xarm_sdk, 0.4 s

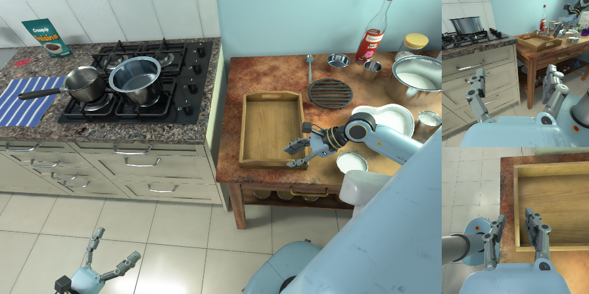R 343 -199 84, 49 50 -71, 71 -70 -1, 40. L 457 356 138, 36 -93 -7, -93 -35 -13, 104. Camera 118 175 792, 49 -27 -83, -63 -77 -12
right.set_servo_cartesian([342.6, -198.7, 83.9, -179.5, -44.4, 44.9])
right.set_gripper_position(324)
left.set_servo_cartesian([457.2, 355.6, 138.2, -119.2, -81.7, -130.1])
left.set_gripper_position(850)

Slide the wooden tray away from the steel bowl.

right.set_servo_cartesian([346.3, -195.5, 73.8, -179.9, -44.3, 45.0])
left.set_servo_cartesian([457.1, 355.3, 138.3, -118.9, -81.7, -130.4])
